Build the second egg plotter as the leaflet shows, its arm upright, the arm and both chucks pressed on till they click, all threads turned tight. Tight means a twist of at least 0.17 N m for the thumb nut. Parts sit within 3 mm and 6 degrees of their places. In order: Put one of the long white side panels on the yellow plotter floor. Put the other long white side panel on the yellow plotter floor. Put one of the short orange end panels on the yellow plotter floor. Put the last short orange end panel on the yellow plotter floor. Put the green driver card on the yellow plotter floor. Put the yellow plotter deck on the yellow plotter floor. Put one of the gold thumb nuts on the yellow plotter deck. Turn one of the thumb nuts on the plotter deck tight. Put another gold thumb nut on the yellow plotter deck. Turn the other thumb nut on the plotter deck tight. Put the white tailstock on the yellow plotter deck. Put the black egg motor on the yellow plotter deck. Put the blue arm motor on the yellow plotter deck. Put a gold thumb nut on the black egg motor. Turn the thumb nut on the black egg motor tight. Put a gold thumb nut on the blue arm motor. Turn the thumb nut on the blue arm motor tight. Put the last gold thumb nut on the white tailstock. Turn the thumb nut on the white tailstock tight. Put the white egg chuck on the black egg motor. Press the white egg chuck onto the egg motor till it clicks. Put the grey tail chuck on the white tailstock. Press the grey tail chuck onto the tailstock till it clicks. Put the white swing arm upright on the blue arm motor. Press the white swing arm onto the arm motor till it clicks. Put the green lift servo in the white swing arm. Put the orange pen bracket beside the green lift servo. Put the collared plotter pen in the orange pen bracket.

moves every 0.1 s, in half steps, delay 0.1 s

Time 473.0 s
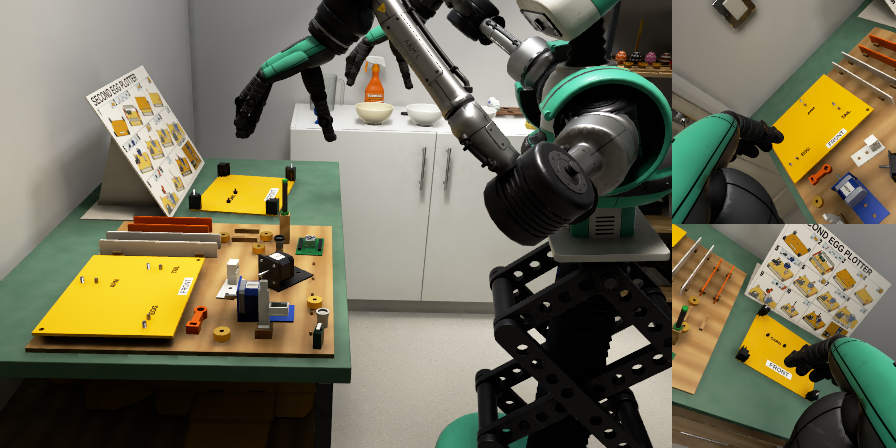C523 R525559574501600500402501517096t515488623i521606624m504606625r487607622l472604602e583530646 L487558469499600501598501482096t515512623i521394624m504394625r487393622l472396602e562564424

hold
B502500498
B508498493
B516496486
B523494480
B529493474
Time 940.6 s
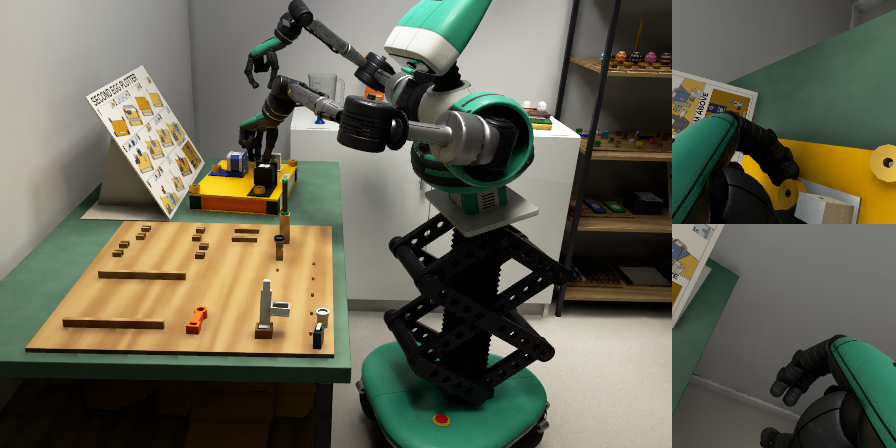C523 R452586705500600500401500517026t515526624i524568625m507567625r490540566l478539559e533581747 L457619634486599490561501421023t514475625i524437625m507437625r490460565l478461560e517573543

L499498498500506500500t503480495i499504498m499506497r500500497
L498498501500514500500t502479494l501500497
L498498501500544500500i499504499m499505498r500500497
L498498501499576498500l501500497
L498500501499598498500r500500497
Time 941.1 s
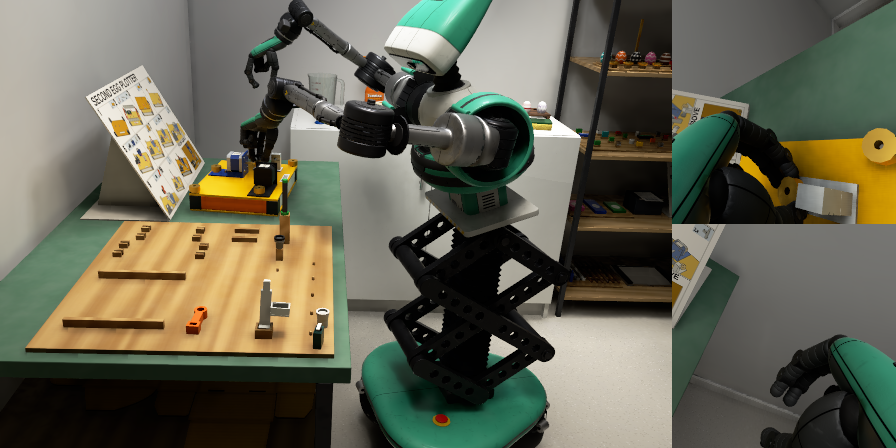C523 R452585705500600500401500517026t515526624i524568625m507567625r490540566l478539559e533581747 L458619633484598493544501410017t516471624i523439624m506439624r491460562l479461556e517575542

L496500502500606500500t500482495m500506498r499500497l500500498
L496498502503592501500t499487497m500504499r500500498
L497498504502520499500t499496499i500501500m500501500r500500501l500500501
L497500506500444500500t499500500i500499500m500499500
L498498505500402500500t499501500m500498500e517452464
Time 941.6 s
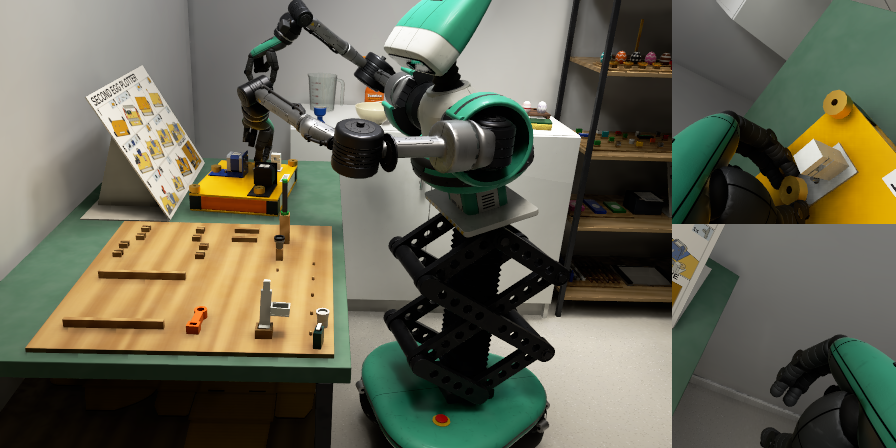C523 R452586705500600500401500517026t515526624i524568625m507567625r490540566l478539559e533581747 L457619633482598501493500400018t517473625i523438624m506440624r491460560l479461555e514586547

L500498504502398499500i500498500m500497500
L500498504503410501500
L499498503501440502500i500501500
L499498503500470500500t500496499i501501501m501500501r499500505l500500504e500478509
Lt500491498i501498500m501500500
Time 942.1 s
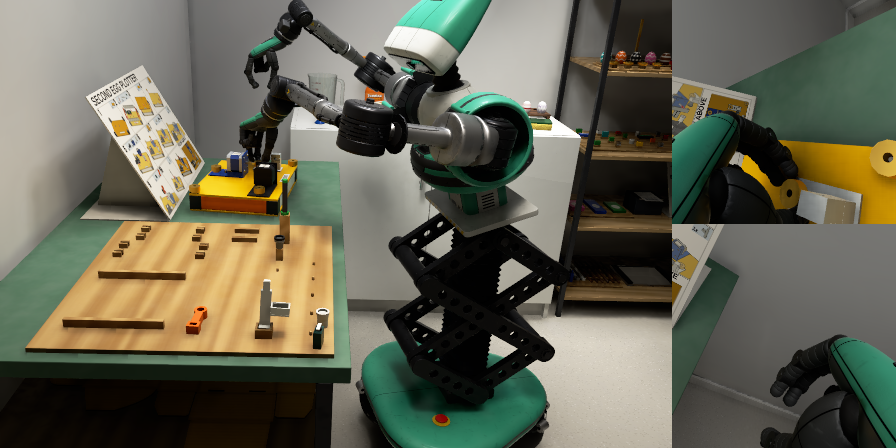C523 R452586706500600500401500517026t515526624i524568625m507567625r490540566l478539559e533581747 L457619634485598491559501419024t515476625i523437624m506437624r491460561l479461556e517575543

L500500500500500500500t501485497i500500499m500503499r500499502l500500501
Lt502479495i499503499m500505498r500500497l500500497
Lt502479494i499505499m500506498r500500497l501500497
L497498504r500500497l501499497
Lr500500497l501499498
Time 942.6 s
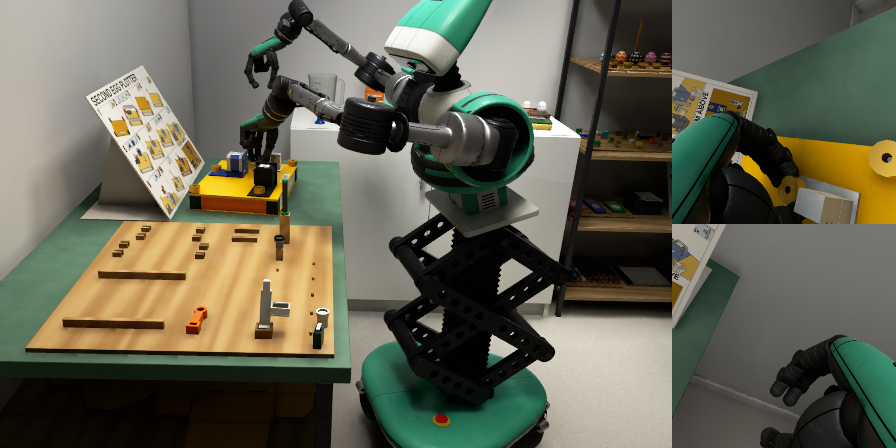C523 R452585705500600500401500517026t515526624i524568625m507567625r490540566l478539559e532581747 L458619633486598490560501420018t514471624i523438624m507439624r490460562l479461556e517574543

Lt503480494i499504499m499505498l500499498
Lt504471489i499508497m499509496r500500497l500500498
L498498505500502500500t504469488m499510496l500500498
L498498505500518500500t504468487i499509497m500511495r500499498l500499498
L498498505500538500500r500499498
L500498504500552500500l500499499
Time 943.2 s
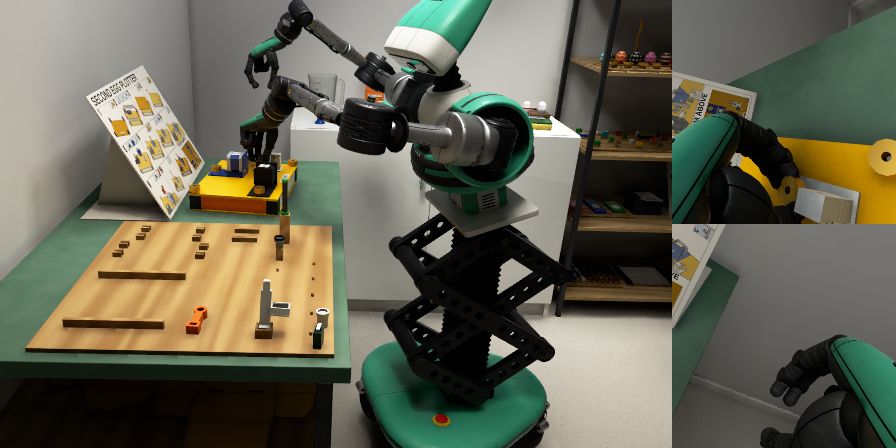C523 R452586705500600500401500517026t515526624i524568625m507567625r490540566l478539559e533581747 L457619633485598491557501418016t514471624i523439624m506440624r490460558l479460552e517574543

L500498504500554500500t504469488r499499499l500499499
L500498504500540500500i499510497
hold
Lm499509496r500498499
hold
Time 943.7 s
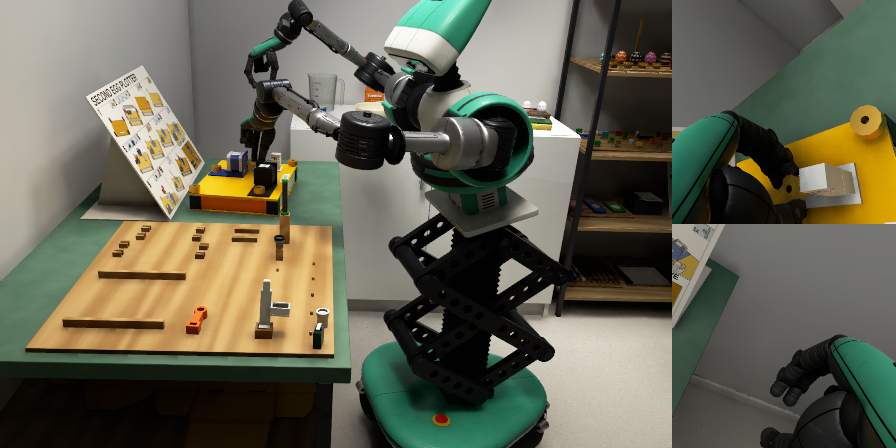C523 R452586705500600500401500517026t515526624i524568625m507567625r490540566l478539559e533581747 L457619633482598496526501404015t516470624i524439624m507441623r490458557l478458551e517580542

hold
L503500505502522499500
L503500505499542498500e492518515
L503500505499554498500
L503500505500552500500
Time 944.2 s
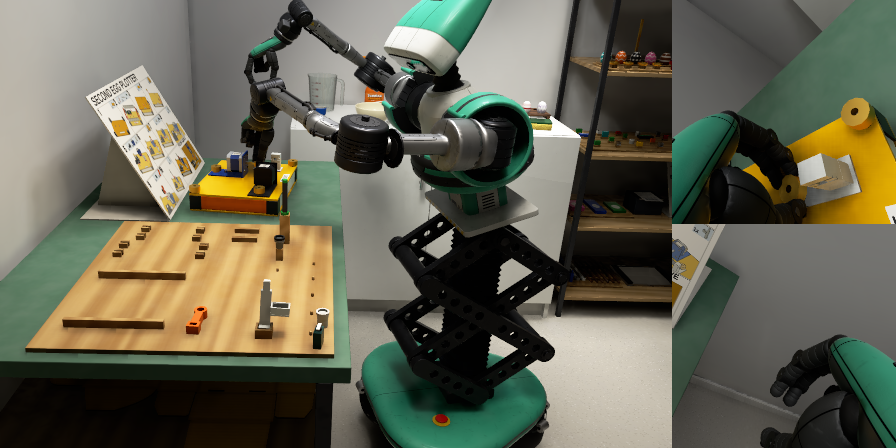C523 R452586705500600500401500517026t515526624i524568625m507567625r490540566l478539559e533581747 L457619633482598498509500400015t516470624i524439624m506440624r490457556l478458551e516582543

L503500505502534499500
Lt501470488i498511496
hold
hold
L505500504500524500500
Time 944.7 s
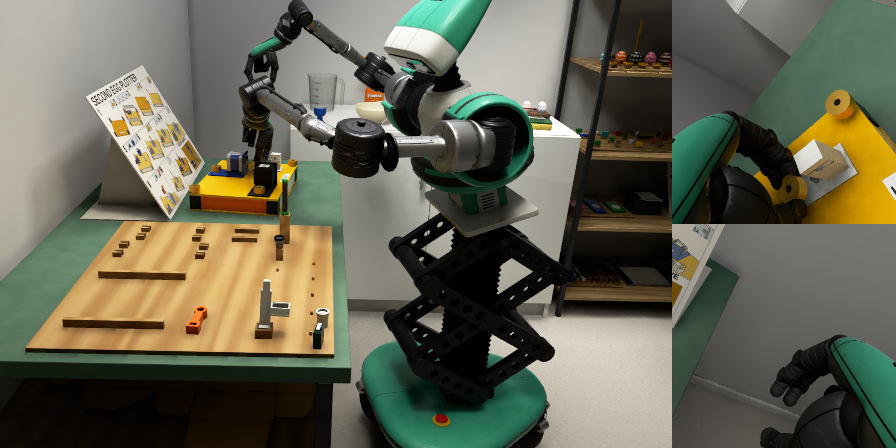C523 R452586705500600500401500517026t515526624i524568625m507567625r490540566l478539559e533581747 L457619633482598502490501400015t516470624i523439624m506441624r490457556l478458551e515585547

L505500504500546500500
L505500504499560498500e485506549
L505500504499558498500
L505500504502538499500
L505500504502518499500
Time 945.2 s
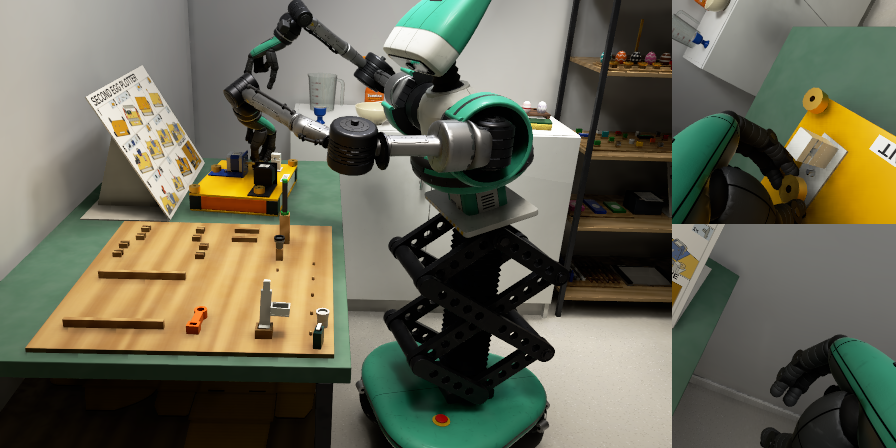C523 R451586705500600500401500517026t515526624i524568625m507567625r490540566l478539559e532581747 L457619633484598508455500411015t515470624i523439624m506441624r490457556l478458551e512586554

hold
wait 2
Lt500484495i499506498m500504498
Lt500499500i500500501m500500501
Lt500501500i500499500m500499500
Lt500501500i500498500m500498500
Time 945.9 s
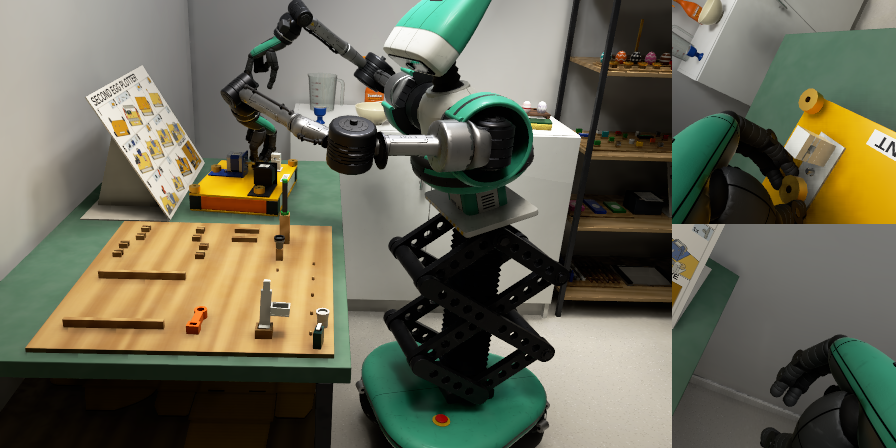C523 R452586705500600500401500517026t515526624i524568625m507567625r490540566l478539559e532581747 L457619633484598509452500412017t515471625i523438624m506441624r490457556l478458551e512587556

Lt500500499i500497499m500497499
Lt500500499i500496500m500497500
Lt500501499i500498500m500497500
Li500501500
L503500501500476500500t500499500
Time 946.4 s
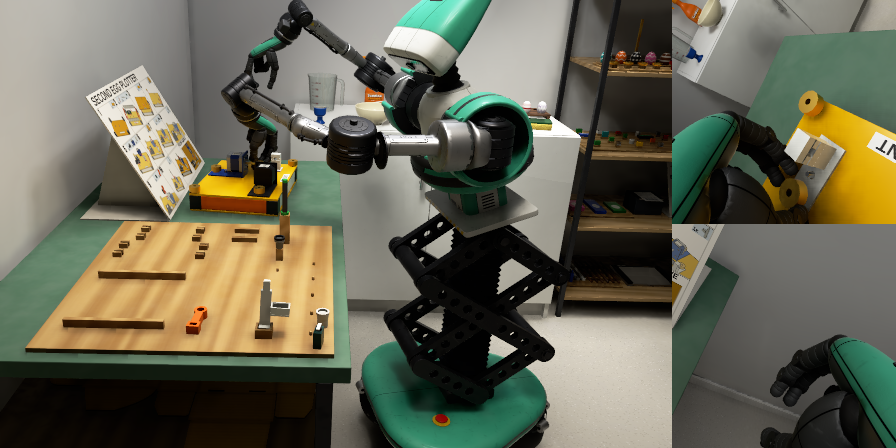C523 R452586706500600500401500517026t515526624i524568625m507567625r490540566l478539559e532581747 L458619634484598509451500413025t515476624i523435624m506437624r490457556l478458551e512587556

L503500501500434500500e517490439
L503498501500404500500t500498500
L503496501500394500500
L502498504501394502500r500501501l500500501
L500498504501396502500i500498501m500498501r500501502l500500502e516432483
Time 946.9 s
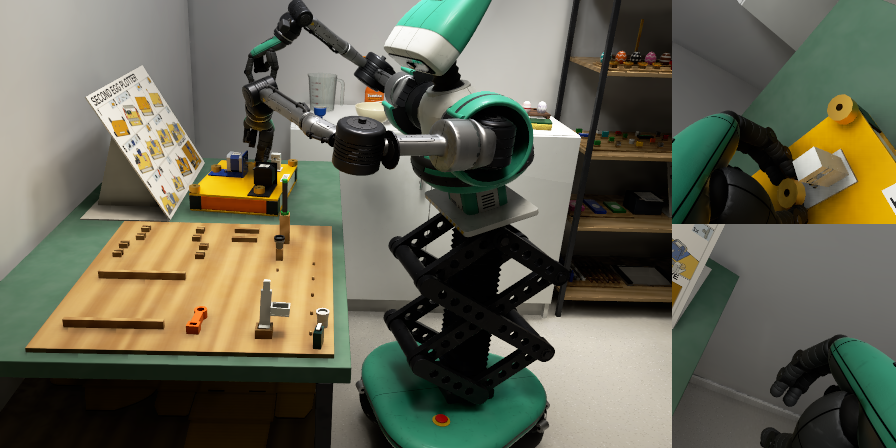C523 R452586705500600500401500517026t515526624i524568625m507567625r490540566l478539559e533581747 L458619633483598499505499400024t515475624i523436624m506436624r490457556l478458551e515583545

L497498504503410501500t500496500i501499501m500501501r500503510l501503509
L499498503503446501500t500495500i501501501l501503508
Lm500502501
Li499500500m500499500l500500501
Lt501492498i499501499m500501499r500499498l500499498
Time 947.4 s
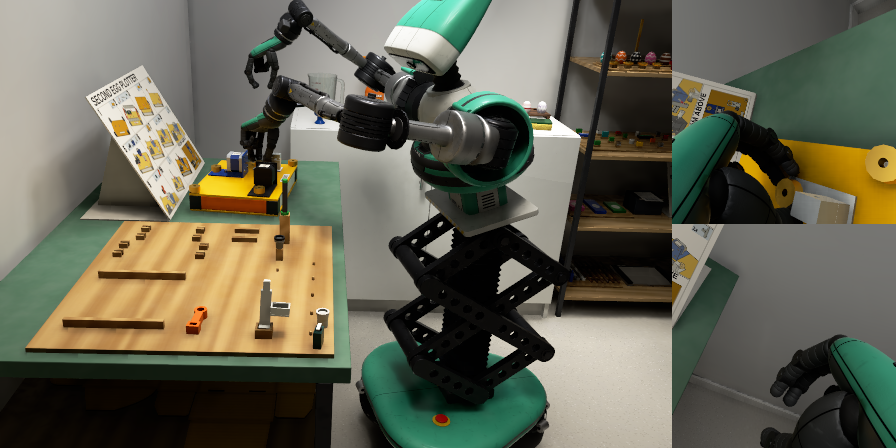C523 R452586706500600500401500517026t515526624i524568625m507567625r490540566l478539559e533581747 L458619634486599490560501420021t514472624i524436625m506437625r490460565l479461559e518572543

Lt502489497i499503499m500503498r500500497l501500497
Lt501492498i500502499m500502499l501499497
Lt501490497i500502499m500503499r500500497
Lt502484495i500505499m500507498r500500497l500500498
Lt503476491i499508497m499510496l500500498
L498498501500516500500t503474490i499509497m499511495r500500497l500500498
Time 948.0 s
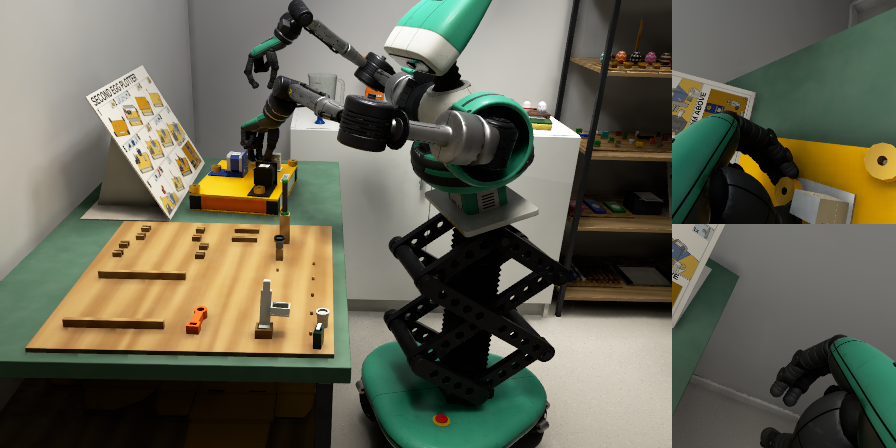C523 R452586705500600500401500517026t515526624i524568625m507567625r490540566l478539559e533581747 L458619634486599490560501420017t515470624i523439624m506437624r490460562l479460556e518573543

L497498499500536500500l500499498
L496496497500552500500t502473490i499509497m500513495r500499497l500499498
L497496499501556502500i498510497l500499498
L498498501501542502500t499474490r500499498l500499498
Lt497474489m500511495r500499499
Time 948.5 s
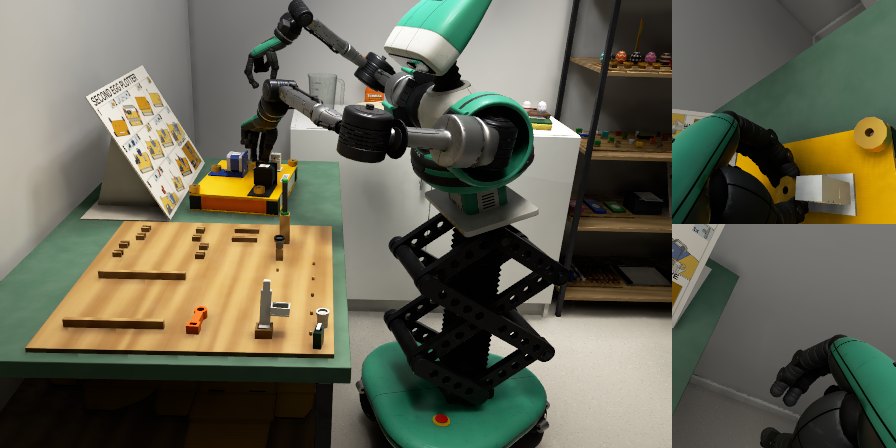C523 R452586705500600500401500517026t515526624i524568625m507567625r490540566l478539559e533581747 L458619633484599494534500406014t519468624i523439624m506439624r490459558l478459553e517578542

hold
Lt495474489r499499499
hold
L496498502500508500500t494474490i499512496r500499499
L496498502500526500500e496508509
L496498502500544500500t493474489
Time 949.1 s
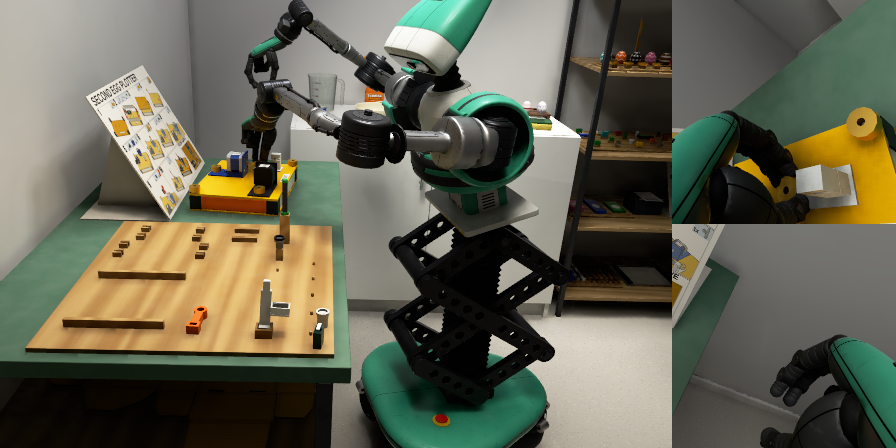C523 R452586705500600500401500517026t515526624i524568625m507567625r490540566l478539559e533581747 L458619633483598496525501403014t520468624i523439624m506439624r490458556l478458551e517580542

L498498501501552502500
L496498502501548502500
L496498502501530502500t491474489m500510495
hold
L496498502500504500500
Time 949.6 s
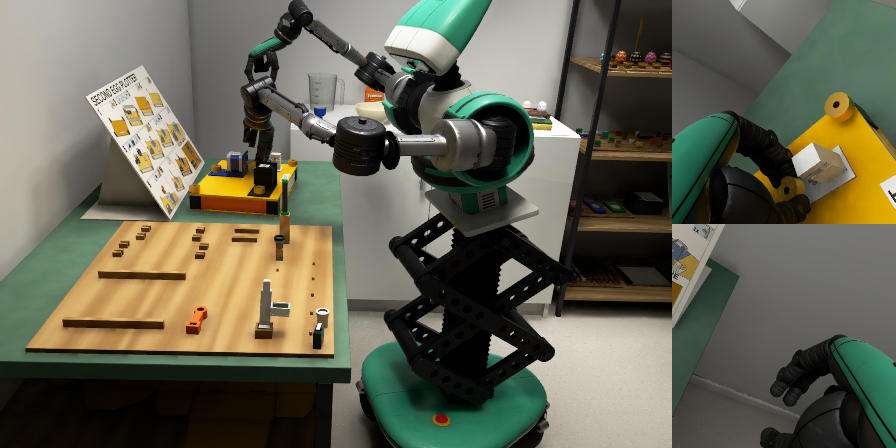C523 R452586705500600500401500517026t515526624i524568625m507567625r490540566l478539559e533580747 L458619633482598502491500400014t520469624i523439625m506440624r490458556l478458551e515584546

hold
Lt489474489
hold
L497498504501512502500
L496498502501524502500t487474489
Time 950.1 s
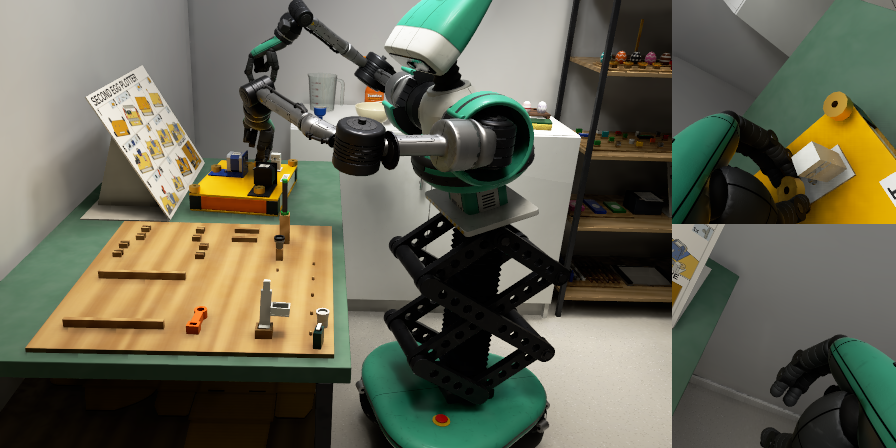C523 R452586705500600500401500517026t515526624i524568625m507567625r490540566l478539559e533580747 L458619633483598502490500401014t520469624i523439625m506439624r490458556l478458551e515585546

L495498503500534500500
L495498503500536500500
L496498505501528502500
L496498505503516501500
hold
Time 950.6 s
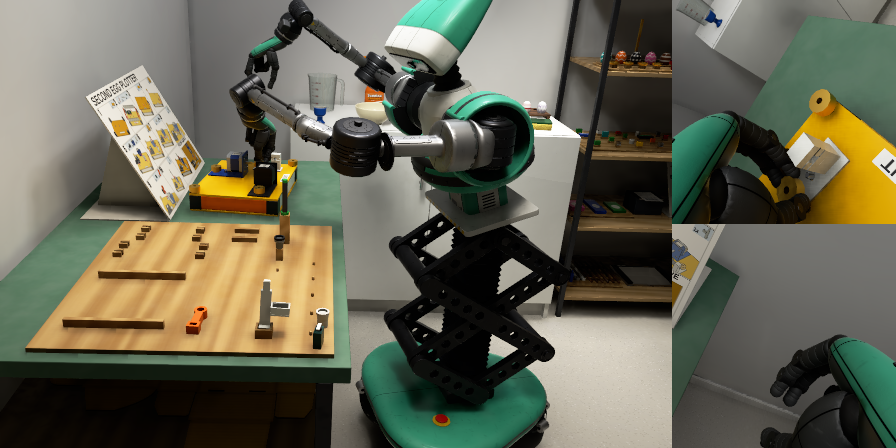C523 R452585705500600500401500517026t515526624i524568625m507567625r490540566l478539559e533580747 L458619633483598506468500405014t521468624i524440625m506439624r490458556l478458551e513586551

hold
L496498505501522502500
L494498506501538502500e489492540
L494498506501532502500
hold
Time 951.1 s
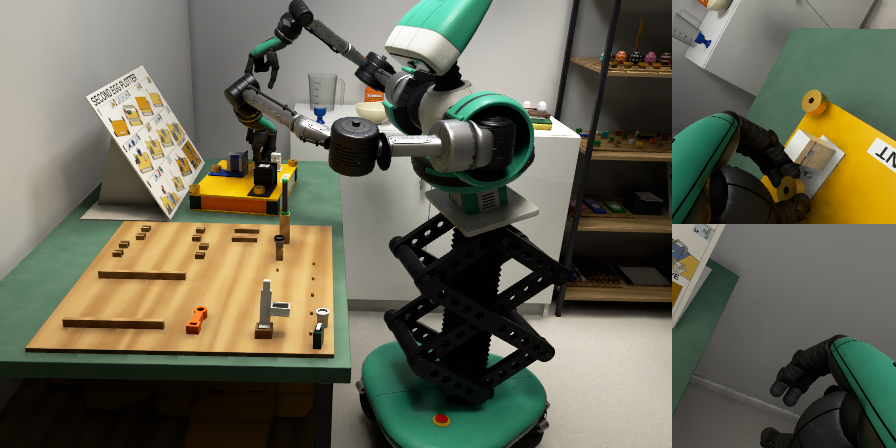C523 R452585705500600500401500517026t515526624i524568625m507567625r490540566l478539559e533581747 L458619633485598508456501410014t521468624i524439625m506439624r490458556l478458551e512586555

hold
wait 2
Lt494488496i499506498m500505498
Lt500499500i500500501m500501500
Lt500501500i500499500m500499500
Lt498502500i500499500m500498500
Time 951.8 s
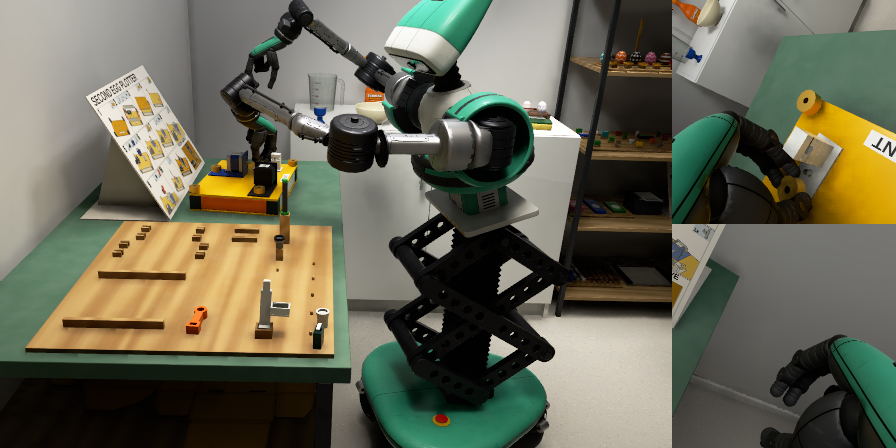C523 R452585705500600500401500517026t515526624i524568625m507567625r490540566l478539559e533581747 L458619633485598509451500413014t523468624i524438625m506439625r490458556l478458551e512586557

L497500504500502500500t497501500i500498499m500497500
Lt496502500i500498500m500496500
Lt495502500i500497500
Lm500498500
Lt497500499m500499500
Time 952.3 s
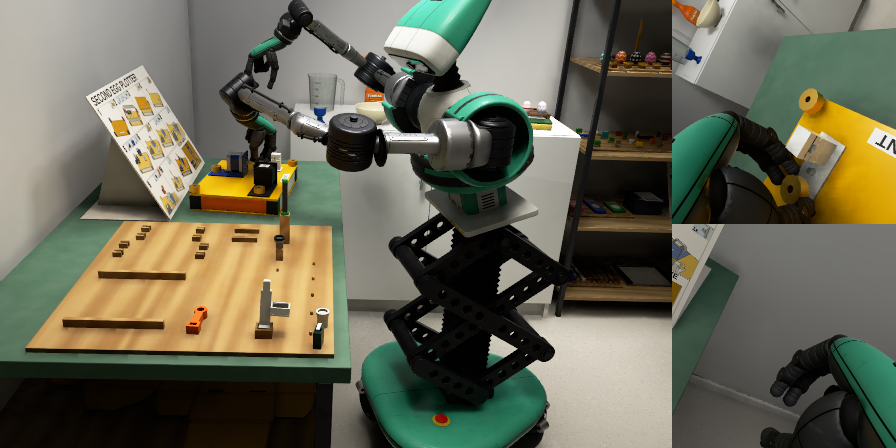C523 R452586706500600500401500517026t515526624i524568625m507567625r490540566l478539559e533581747 L457619633485598509450500413023t522473624i524436625m506435625r490458556l478458551e512586557

hold
L500500500500476500500t499499499i500501500
L499500503500434500500
L499500503500402500500t500498500
L502498504501392502500t501498500e525458432
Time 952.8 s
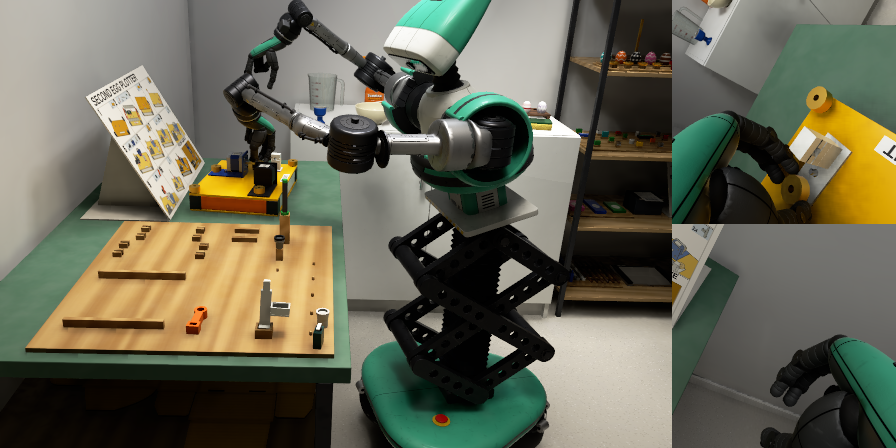C523 R451586706500600500401500517026t515526624i524568625m507567625r490540566l478539559e532581747 L457619634484598507460500409025t520474623i524434625m506434625r490458556l478458551e513586552

L503498505501392502500t502497500
L501498506503394501500t502497500
L500498504503408501500t496502501i499502501m500502501r500502510l501502508
L500498504503446501500t496498500i499501500m500500501e505460509
Lt497492498i499503499m500502499r500501507l501502506
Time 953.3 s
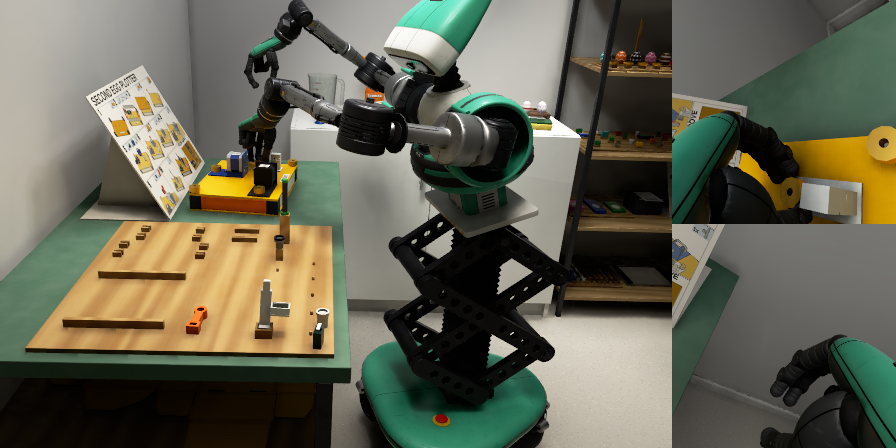C523 R452586705500600500401500517026t515526624i524568625m507567625r490540566l478539559e532581747 L457619634486599491553500415026t518476624i524435625m506434625r490458558l478459552e517573543

Lt500485497i499505498m500505498r500499498l500500499
Lt501482495i499506498m500506497r500500497
Lt501482495i499506498m500506498r500500497l501500497
Lt501483496r500500497l501499498
Lt500483495i500505498l501499498
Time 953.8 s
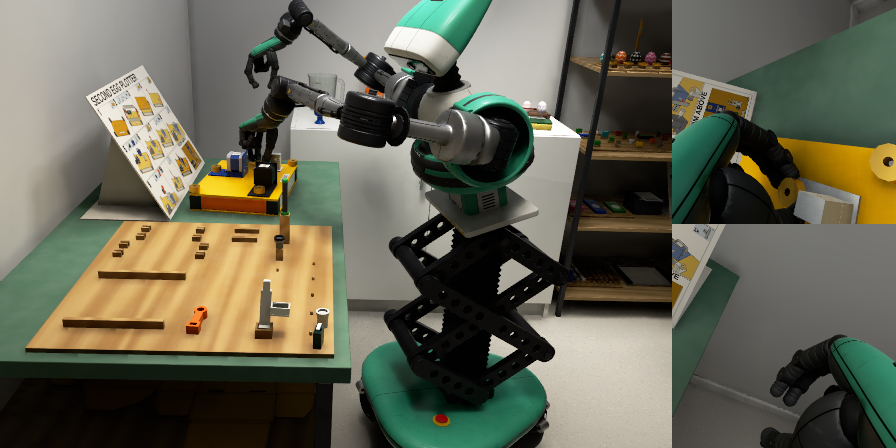C523 R452585705500600500401500517026t515526624i524568625m507567625r490540566l478539559e532581747 L457619634486599490560501420018t516473624i523440624m506440623r490459562l479461556e518571544

Lt501474491i499509497m500507497r500500497l500500498
Lt502471490i499510497m499508497r499499497l500500498
L496496502500516500500t502470489i498510497m499509497l500500498
L498496501500538500500
L497498499501552502500i498510496r500499498l500499499
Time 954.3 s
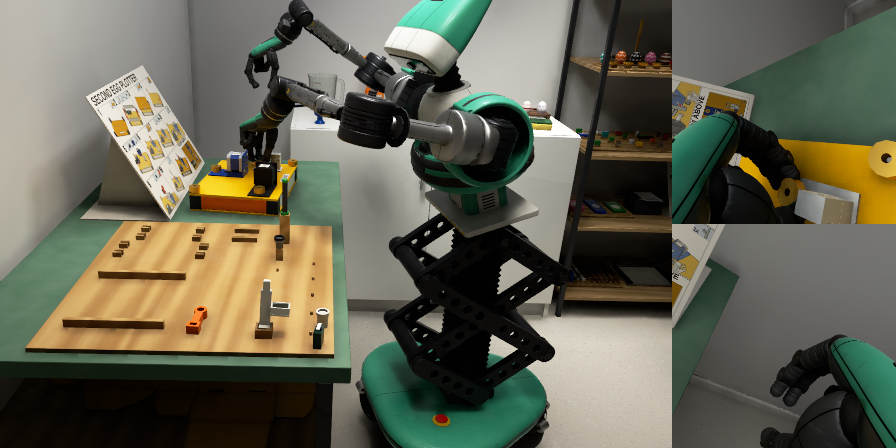C523 R452585705500600500401500517026t515526624i524568625m507567625r490540566l478539559e532581747 L457619634486599491555500417016t517472624i523441624m505441623r490458558l479460552e518571544

L497498499501556502500t500471489i499511496l500499499
L498498501501542502500t497472489i499512495r500499499
hold
hold
L500498504500502500500t494472490i498514495m500506497
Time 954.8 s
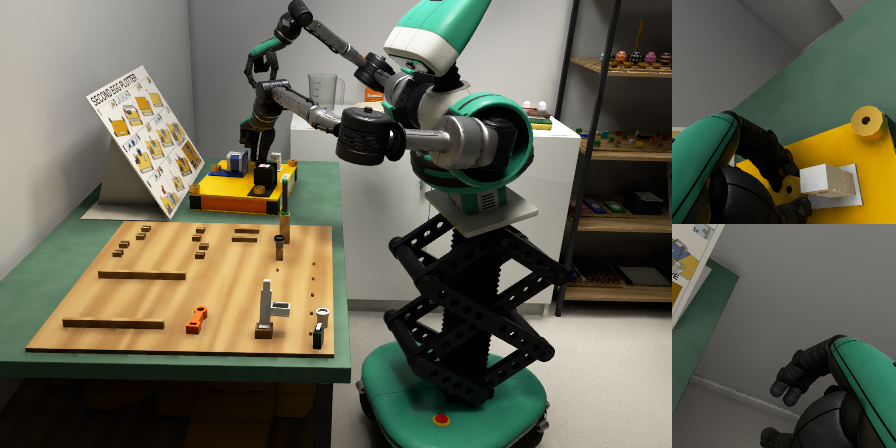C523 R452586705500600500401500517026t515526624i524568625m507567625r490540566l478539559e532581747 L457619633483598496527501404015t521471624i523439625m505443623r490458556l478459551e517579542

hold
L500498504500508500500
L502498504500522500500
L504498503500538500500e494516510
L504498503500546500500
L504498503500542500500t496473490i499516494l500499499
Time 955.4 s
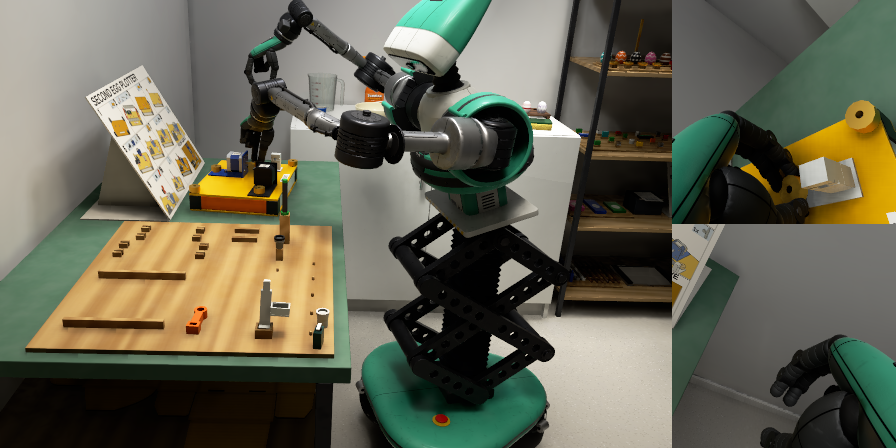C523 R452586705500600500401500517026t515526624i524568625m507567625r490540566l478539559e532581747 L457619633483598498514501401015t518470624i522438625m505443623r490458556l478459551e516581543

L504498503500528500500
L503498505t494474490
hold
Lt492475490
Lt496478492i497514495
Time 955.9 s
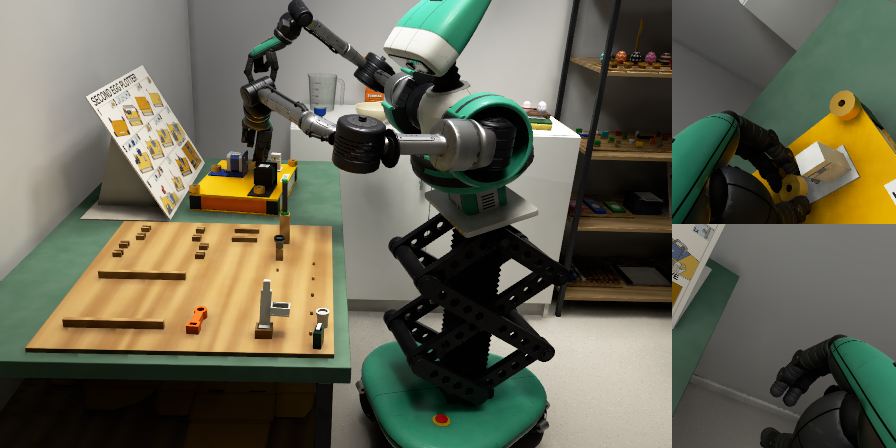C523 R452586705500600500401500517026t515526624i524568625m507567625r490540566l478539559e532581747 L457619633483598501495501400014t520470624i524439625m505443623r490457556l478458551e515583546

Lt496490497i499507498m501502499
Lt500501500i500499500m500499500
hold
Lt499501500i500498500m500498500
Lt499500500i500497500m500497500
Lt499502499i500495500m500496500
Li500497500m500496500
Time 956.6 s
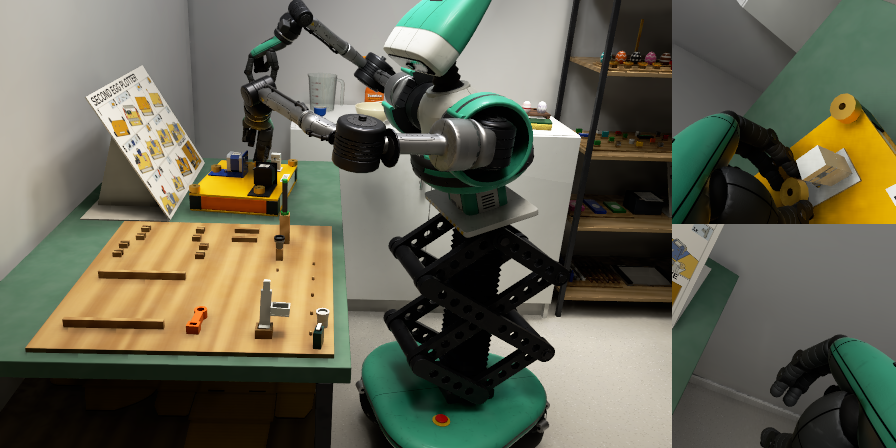C523 R452586706500600500401500517026t515526624i524568625m507567625r490540566l478539559e532581747 L457619634483598502495501400020t521474625i524437625m505441624r490457556l478458551e515583546

Lt499501499i500498500
Lm500499500
Lt495500500m501496501r500502505l501502504
L502500499500482500500t495498500m501497501r500502510l501503509
L503498501500458500500t496494499i499503499m501500500r500502508l501502507
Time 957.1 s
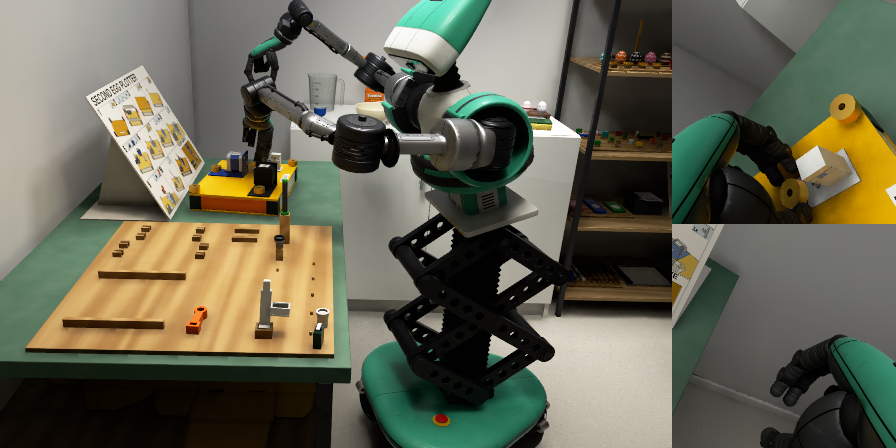C523 R452586706500600500401500517026t515526624i524568625m507567625r490540566l478539559e532581747 L457619634483598502495501400026t518476624i524433625m505435624r490459559l478459553e515583546

L503498501501460502500t499489498i499505499m500505499r500500501l500500501
Lt501485496i499507498m500507498l501500497
Lt501485497l501500498
Lt502486496i499505499m500505499r500500497l501499498
Ll500500498
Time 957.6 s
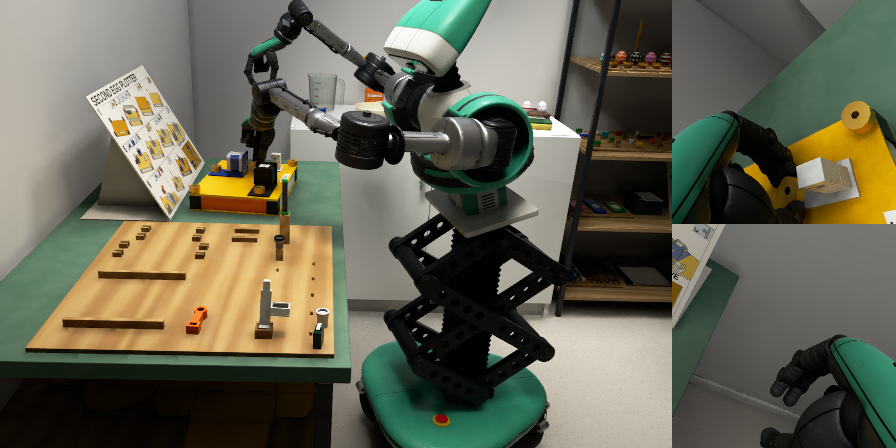C523 R452586705500600500401500517026t515526624i524568625m507567625r490540566l478539559e532581747 L458619633482598498516501401018t515471623i523438624m506438623r490459562l479460555e516580543

Lt502486496r500500497l500500498
Lm500505498r500499497l500500498
Lt502480494i499507498m500507497l500499498
Lt503474491i499510497m500510496
L502498504500508500500t503473490r500499498l500499499
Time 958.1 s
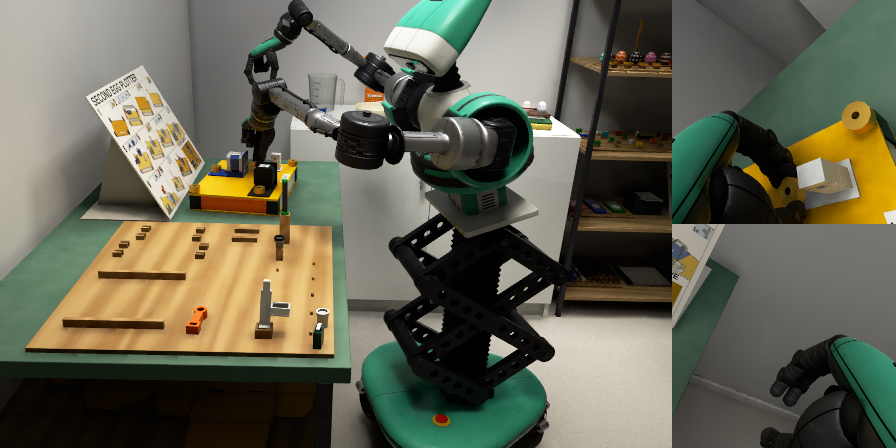C523 R452586705500600500401500517026t515526624i524568625m507567625r490540566l478539559e532581747 L458619633482598498516501401017t515471623i523439624m506439624r490459558l479459552e516580543

L501498502500526500500t503472489i499511496m499512495l500499499e495506512
L501498502500544500500
L501498502500556500500r499499499
L504500503500552500500t500473490
L504500503500532500500
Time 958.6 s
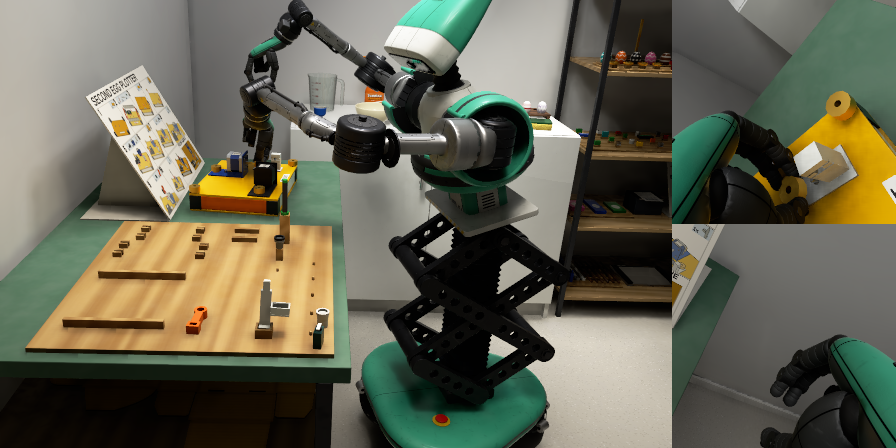C523 R452586705500600500401500517026t515526624i524568625m507567625r490540566l478539559e533581747 L457619633482598503487501401015t519470623i524439624m505441624r490458556l478458551e515583546

hold
Lt496474490
hold
L502500504502504499500t495474490
L502500504500514500500
L504500503500530500500t494474490m501511495
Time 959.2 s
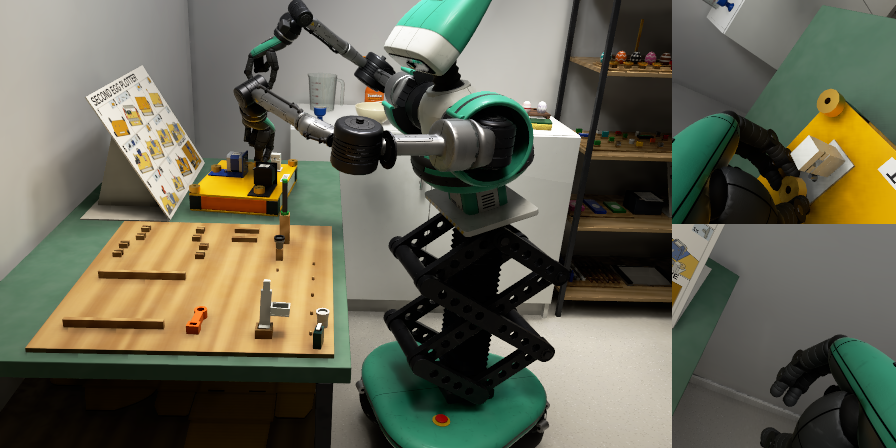C523 R452586705500600500401500517026t515526624i524568625m507567625r490540566l478539559e533581747 L458619633483598504478501402014t520469623i524439624m505441624r490457556l478458551e514585548

L504500503500540500500
L502500504500544500500t492474490
L502500504500534500500
hold
Lt488474490i498512496m500510495
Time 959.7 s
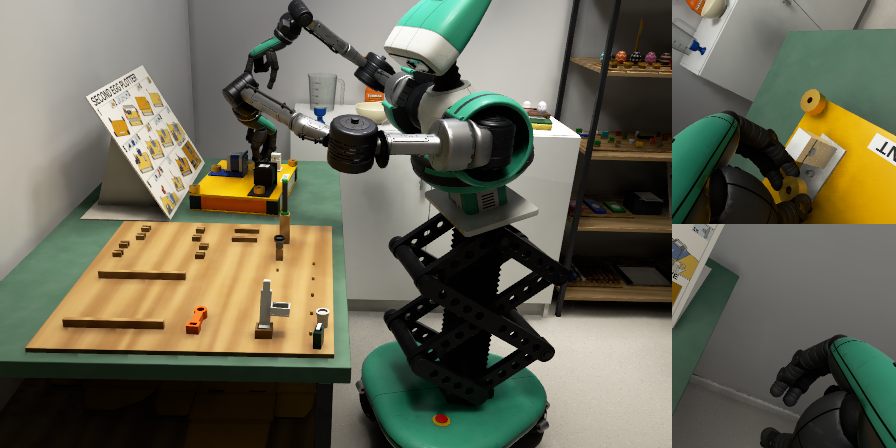C523 R452586705500600500401500517026t515526624i524568625m507567625r490540566l478539559e533581747 L458619633484598508453500412014t522469623i524439624m506441624r490457556l478458551e512586556

hold
Lt487475489
Lt494484495i499508498m500507497
L502502504t498496499i500502499m500502499
Lt500501500i500499500m500499500
Lt499501500i500498500m500498500
Lt499501500i500497500m500497500
Lt499501500i500497500m500497500
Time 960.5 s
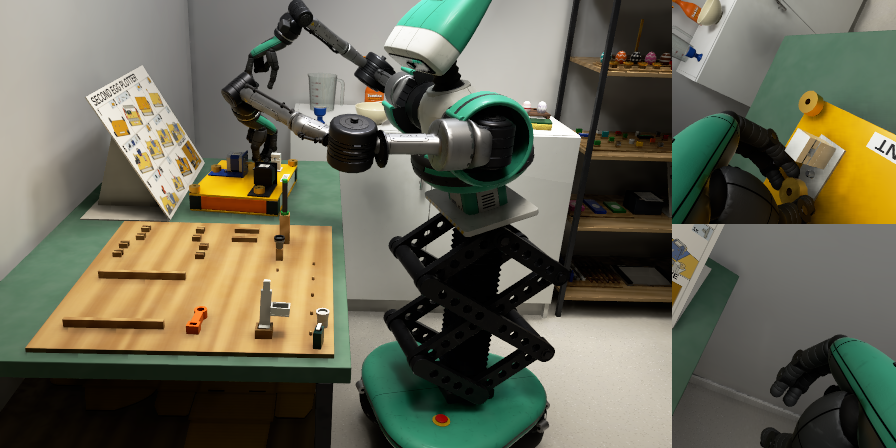C523 R452586706500600500401500517026t515526624i524568625m507567625r490540566l478539559e533581747 L458619633484598509451500413017t524472624i524438625m506440624r490457556l478458551e512586556

Lt498502500m500497500
Lt498502499
L501496502t498502499
L500488500m500499500
L500474500500498500500e500480500
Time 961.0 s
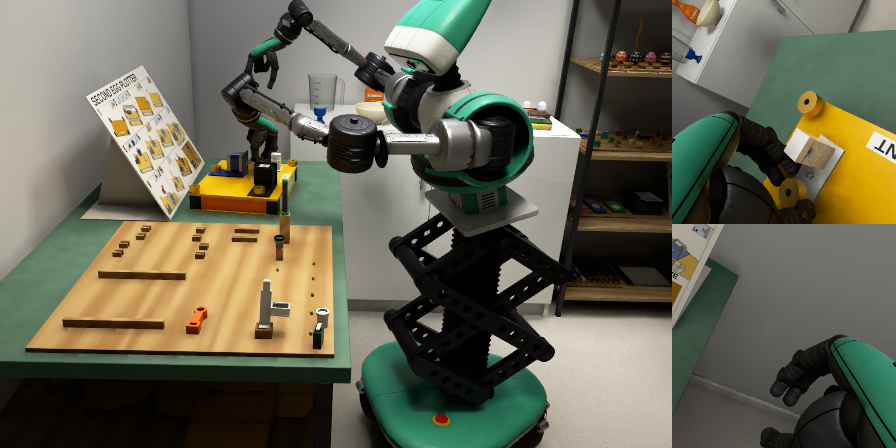C523 R452586706500600500401500517026t515526624i524568625m507567625r490540566l478539559e533581747 L458619634484598509451500413024t523475623i524435625m506436624r490457556l478458551e512586556

L502452499499492498500
L502434499498486496500t499499501i500499500m500498500r500501501l500501501
L500428500497478495500t497499501i500498500m500497500r501503503
L498438501498472492500t495500501m500497501r500502506l501502505
L499452503497470490500t495500501i500498501r500501504l501501503
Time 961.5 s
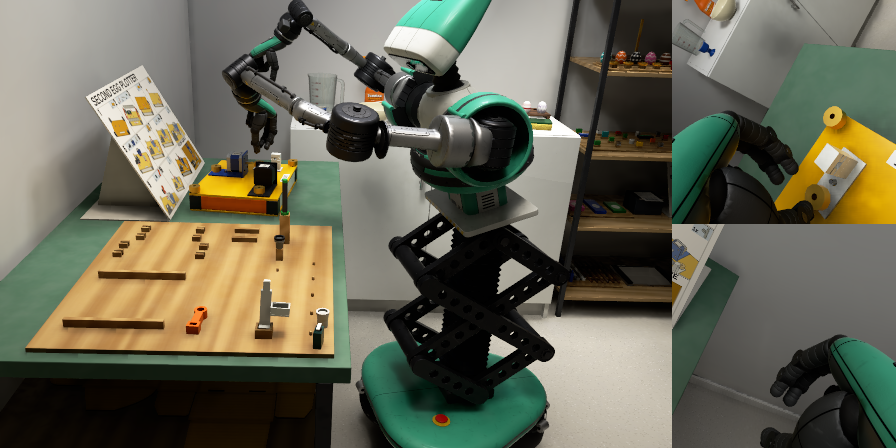C523 R452586706500600500401500517026t515526624i524568625m507567625r490540566l478539559e533581747 L458607633486599507459500409025t521475624i524434625m506434624r490459557l478459552e512579557

L498466501497468490500m501498501r500500503l500501503
L498480501498468492500t498500500r500500502l500501504e504476491
L500488500498472492500r500500502
L502494499499480494500r500500502l501500504
L500496500498488496500r500500502
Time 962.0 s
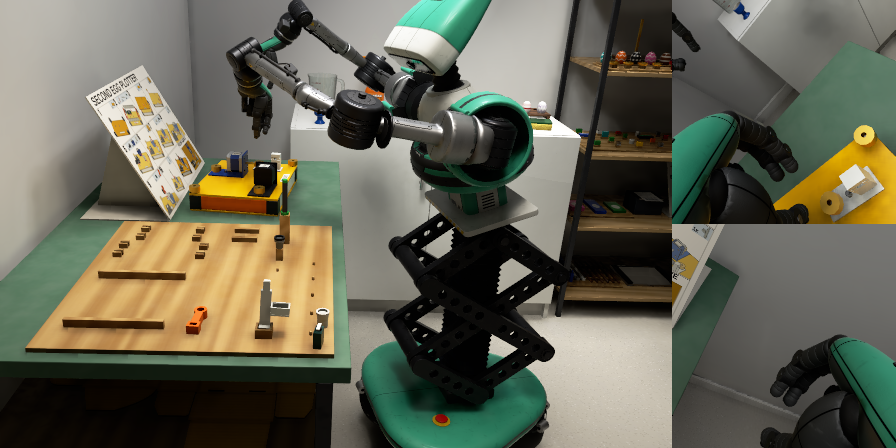C523 R452586706500600500401500517026t515526624i524568625m507567625r490540566l478539559e533581747 L458599634493600501484500401028t516475624i524432626m507432625r490460563l478461558e513574555

L500498500500494500500r500500502
Lr500500502
hold
Lr500500501
L500500500 B500500501
B496498508
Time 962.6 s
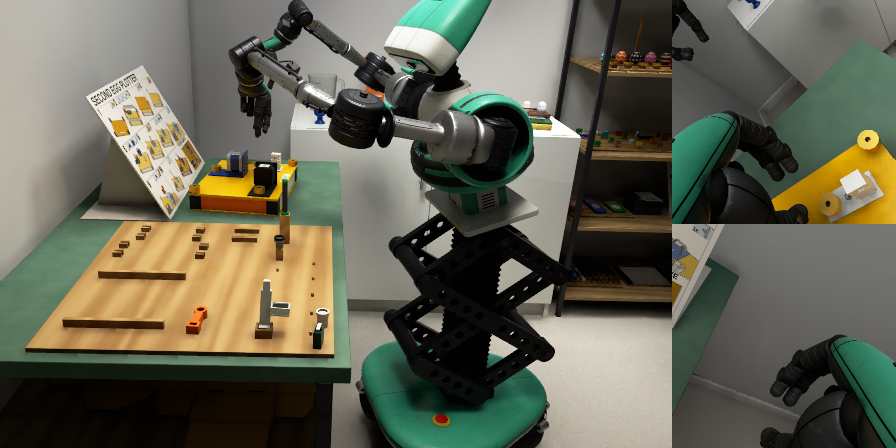C523 R452586706500600500401500517026t515526624i524568625m507567625r490540566l478539559e533581747 L458599634494600501490500401028t515475624i524432626m507432625r490460566l479461560e514573555

B487494523
B476489541
B468485554
B466483558
B469485552
